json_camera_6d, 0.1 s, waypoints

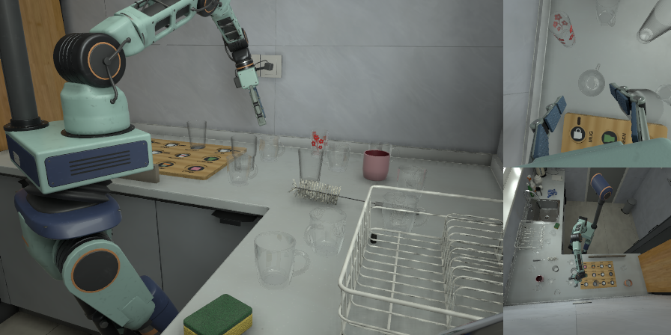R 36 -178 1464, 31 90 30, -2 32 -95, 100. Base. Camera 447, -1 -95 -31
{"arm": {"position": [0.036, -0.178, 1.464], "rotation": [0.951, -0.286, -0.115, -0.019, 0.319, -0.948], "gripper": 0.100}, "base": [0.000, 0.000, 0.000]}

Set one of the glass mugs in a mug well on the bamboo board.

{"arm": {"position": [0.061, -0.156, 1.460], "rotation": [0.958, -0.220, -0.181, -0.106, 0.315, -0.943], "gripper": 0.100}, "base": [0.001, 0.000, -0.001]}
